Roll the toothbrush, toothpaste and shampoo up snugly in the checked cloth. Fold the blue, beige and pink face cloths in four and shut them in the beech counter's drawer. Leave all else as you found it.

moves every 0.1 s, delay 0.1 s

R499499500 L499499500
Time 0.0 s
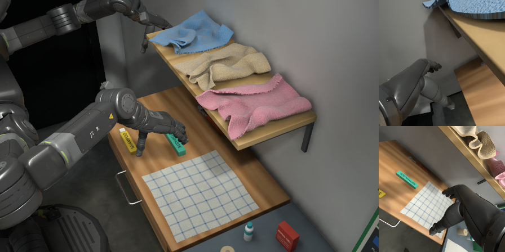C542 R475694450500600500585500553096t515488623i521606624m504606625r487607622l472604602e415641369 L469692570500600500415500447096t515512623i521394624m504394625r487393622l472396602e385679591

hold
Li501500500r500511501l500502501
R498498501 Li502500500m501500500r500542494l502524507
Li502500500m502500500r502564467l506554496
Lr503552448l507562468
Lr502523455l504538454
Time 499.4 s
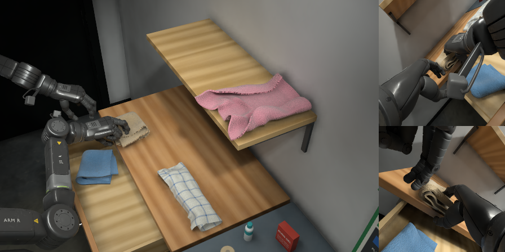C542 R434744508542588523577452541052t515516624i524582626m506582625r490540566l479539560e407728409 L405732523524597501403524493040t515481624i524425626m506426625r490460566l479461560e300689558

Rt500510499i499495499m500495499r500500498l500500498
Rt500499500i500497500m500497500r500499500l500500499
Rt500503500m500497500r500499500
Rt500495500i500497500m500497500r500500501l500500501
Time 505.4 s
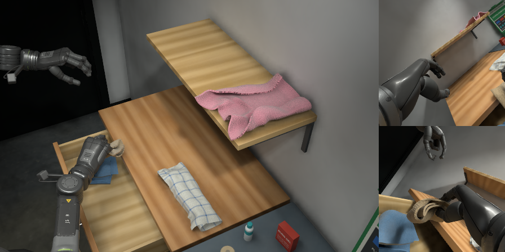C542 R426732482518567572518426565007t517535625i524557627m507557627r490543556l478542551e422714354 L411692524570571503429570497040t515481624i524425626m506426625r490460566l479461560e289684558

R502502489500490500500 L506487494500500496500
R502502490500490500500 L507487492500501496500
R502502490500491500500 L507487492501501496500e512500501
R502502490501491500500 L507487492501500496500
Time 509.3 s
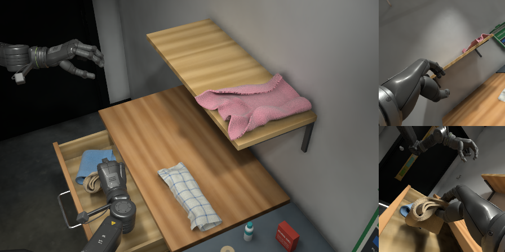C542 R430742467476567570480426564007t518534625i524557627m507556626r490543556l478542551e421713349 L427673508581559501441581500040t515481624i524425626m506426625r490460566l479461560e317689557

R496506505
R496508505500500499500
R496509504
R497509503499500499500
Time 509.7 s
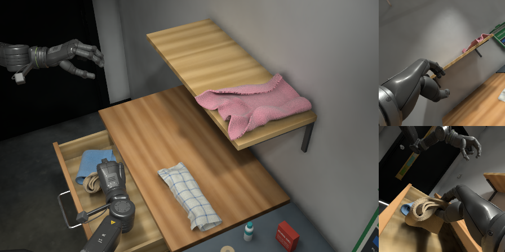C542 R429745469477567570479426564007t518534625i524557627m507556626r490543556l478542551e420714351 L427673508581559501441581500040t515481624i524425626m506426625r490460566l479461560e317689557

R498509501
R499509500499500499500
R500510499498500499500
R500510499498500499500
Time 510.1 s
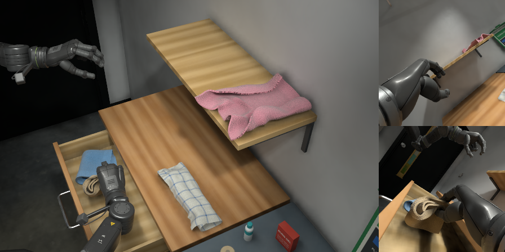C542 R428749470477569569478427565007t518534625i524557627m507556626r490543556l478542551e420716352 L427673508581559501441581500040t515481624i524425626m506426625r490460566l479461560e317689557

R500509498498500499500
R501508496497500499500
R503506494497500499500
R504505492497500499500
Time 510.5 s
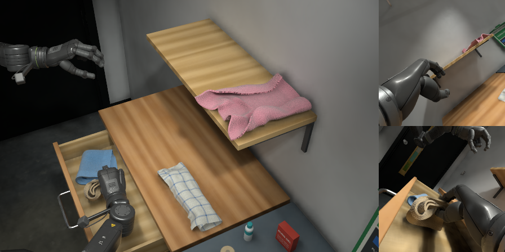C542 R428754469478571567477430568007t518534625i524556627m507555626r490543556l478542551e420716353 L427673508581559501441581500040t515481624i524425626m506426625r490460566l479461560e317689557

R504504490496500499500
R504504490496500499500
R503504491497500499500
R504505491497500498500
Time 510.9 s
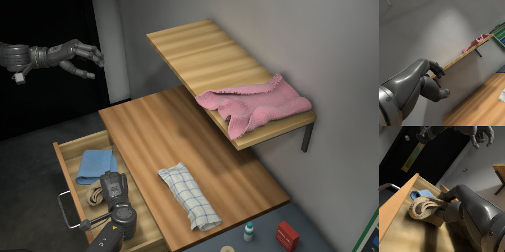C542 R430756465479575563477434571007t518534625i524556627m507555626r490543556l478542551e421714351 L427673508581559501441581500040t515481624i524425626m506426625r490460566l479461560e317689557

R504505491497500498500
R503504492497500499500
R503504492497500499500
R504504492496500499500
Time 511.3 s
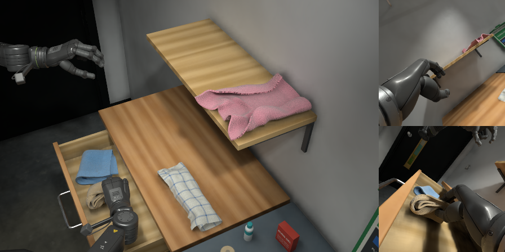C542 R432759461481578559475438574007t518534625i524556627m507555626r490543556l478542551e421713349 L427673508581559501441581500040t515481624i524425626m506426625r490460566l479461560e317689557

R504505491496500499500
R504505491497499498500
R503505492497499498500
R503504492496500499500
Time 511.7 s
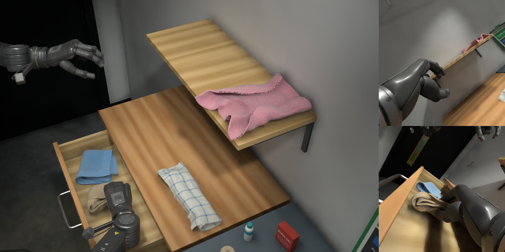C542 R434762458482581555474442577007t518534625i524556627m507555626r490543556l478542551e421711348 L427673508581559501441581500040t515481624i524425626m506426625r490460566l479461560e317689557

R503504493496500499500
R502503494497500499500
R501502496
R501500497
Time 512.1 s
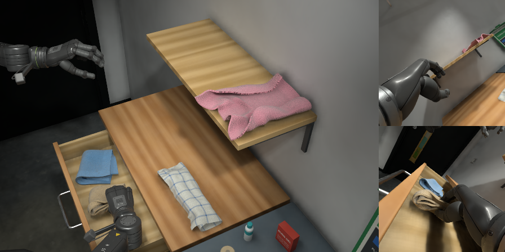C542 R436764455483584551473446580007t518533625i524555627m507555626r490543556l478542551e422709348 L427673508581559501441581500040t515481624i524425626m506426625r490460566l479461560e317689557

hold
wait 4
Rt499523491i497488495m499492495r500500501l500500501
Rt498508496i499500498m499503498r500500503l501498502
R499500500t497492499i500515500m500515500r500499505l500499504
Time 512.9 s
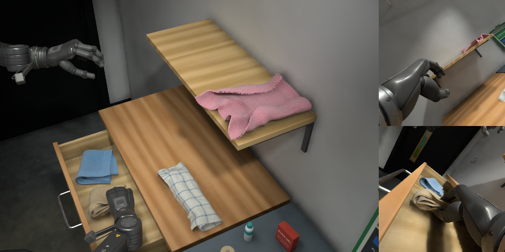C542 R436764454483585551473447580007t518533625i524555627m507555626r490543556l478542551e422709347 L427673508581559501441581500040t515481624i524425626m506426625r490460566l479461560e317689557

Rt497486499i500517499m500518500r500498505l501498505
Rt497484500i500517498m500517500r500499504
Rt498490500i500509499m500508500l500500502
Rt500497500i500503500m500502500r500500502l500500502
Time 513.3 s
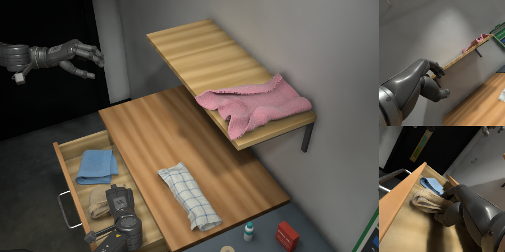C542 R436765454483585551473447580036t515522624i524572626m506573625r490541562l478539556e422709347 L427673508581559501441581500040t515481624i524425626m506426625r490460566l479461560e317689557

Ri500499500r500500502l501499502
Ri500498500r500500502l501499503
R500499499499500500500t500501500i500499500r500500502
Rr500499501
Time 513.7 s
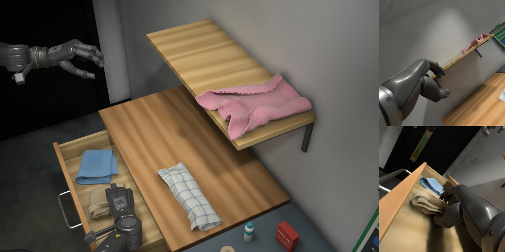C542 R436765454483585550473447580041t515519624i524574625m506575625r490542564l479539559e422709347 L427673508581559501441581500040t515481624i524425626m506426625r490460566l479461560e317689557

R500499499499500499500r500499501
R499499498499500499500
Rr500499501
R500499497498500500500
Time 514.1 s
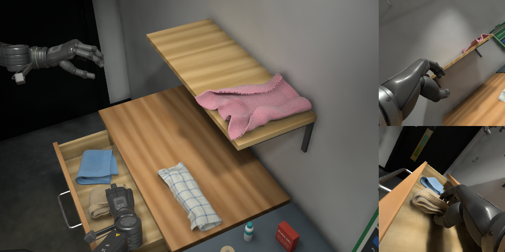C542 R436765454484586549473448581041t515519624i524574625m506575625r490541565l479539560e422708347 L427673508581559501441581500040t515481624i524425626m506426625r490460566l479461560e317689557

R501498496498500499500
R502498494497500499500
R503498492497500499500
R503498490497500499500
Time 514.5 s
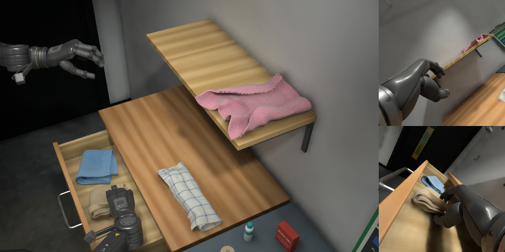C542 R437764452485587546472452583041t515519624i524574625m506575625r490540566l479539560e422707346 L427673508581559501441581500040t515481624i524425626m506426625r490460566l479461560e317689557

R503498488497500499500
R503498489497500499500
R503498490497500499500
R502497491
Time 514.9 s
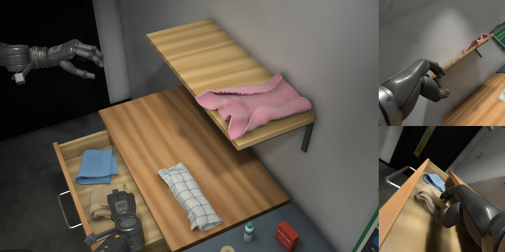C542 R439764447486590542472456585041t515519624i524574625m506575625r490540566l479539560e423704344 L427673508581559501441581500040t515481624i524425626m506426625r490460566l479461560e317689557

R502494491
R501490492
R501486493500501500500
R501484494
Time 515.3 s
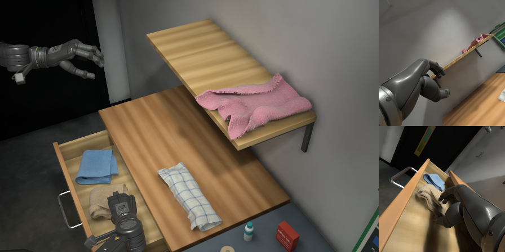C542 R440761443486590541472457586041t515519624i524574625m506575625r490540566l479539560e422701341 L427673508581559501441581500040t515481624i524425626m506426625r490460566l479461560e317689557

R501484495500501500500
R500483496501502500500
R500481498502502500500
R500480498502502500500
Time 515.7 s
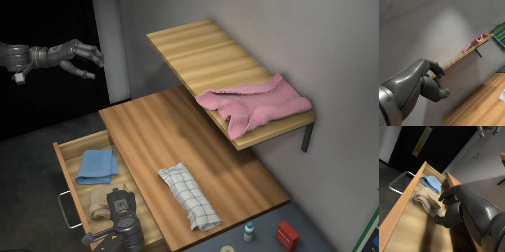C542 R440755441487590542474456586041t515519624i524574625m506575625r490540566l479539560e421698338 L427673508581559501441581500040t515481624i524425626m506426625r490460566l479461560e317689557

R500479498503503501500
R500477498504503501500
R500475499504504501500
R500474499505504501500
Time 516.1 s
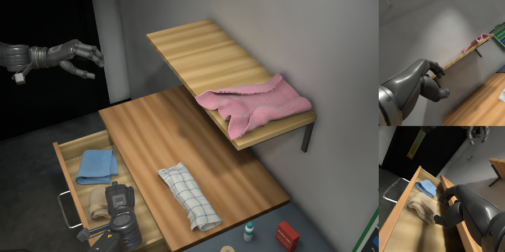C542 R441746441488588547478452585041t515519624i524574625m506575625r490540566l479539560e420695334 L427673508581559501441581500040t515481624i524425626m506426625r490460566l479461560e317689557

R500473499505504501500
R500476499505504501500
R500481499504503501500
R499489499
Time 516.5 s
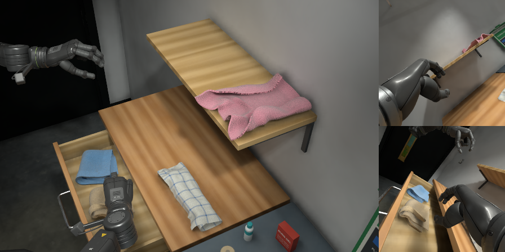C542 R441735441490584554484446582041t515519624i524574625m506575625r490540566l479539560e418692330 L427673508581559501441581500040t515481624i524425626m506426625r490460566l479461560e317689557

R499495500501501500500
hold
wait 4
R499499501
hold
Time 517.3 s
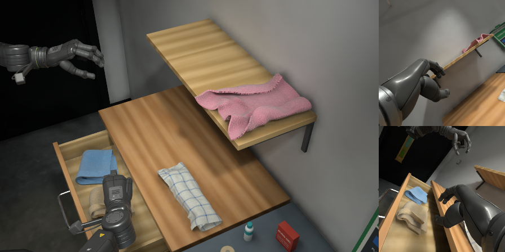C542 R441733441490583555485444582041t515519624i524574625m506575625r490540566l479539560e417691329 L427673508581559501441581500040t515481624i524425626m506426625r490460566l479461560e317689557

hold
hold
R501497500
R507491503503503499500
R518479508507507496500
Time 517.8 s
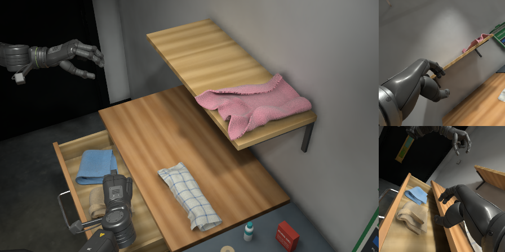C542 R441733441490583555485444582041t515519624i524574625m506575625r490540566l479539560e417691329 L427673508581559501441581500040t515481624i524425626m506426625r490460566l479461560e317689557

R531465511510513494500e502493500
R544450511513518492500e503489501
R554438507515523491500e502489500
R560428501517527491500e502489500
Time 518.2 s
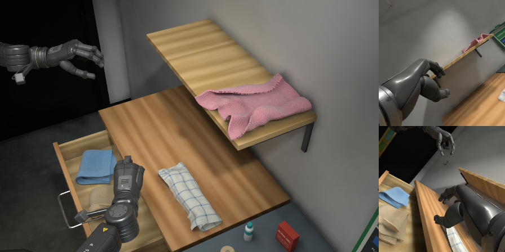C542 R455719446507575566494434575040t515519624i524574625m506575625r490540566l479539560e418689329 L427673508581559501441581500040t515481624i524425626m506426625r490460566l479461560e317689557

R563423492517531492500e502488500 L499499500
R563423481515532494500
R557428472513532497500
R549435465511531499500e501490500
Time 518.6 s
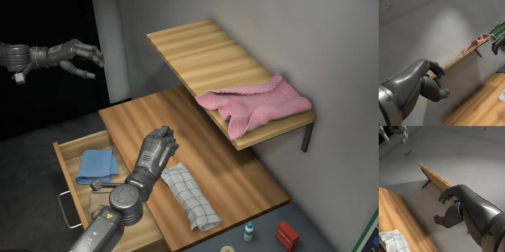C542 R483688443544556570515418556040t515519624i524574625m506575625r490540566l479539560e419684329 L427673508581559501441581500040t515481624i524425626m506426625r490460566l479461560e317689557

R541444462508528502500e501491500
R530457464505524504500e500492499
R521467468504520505500e501492501
R514476474503515505500e500494500
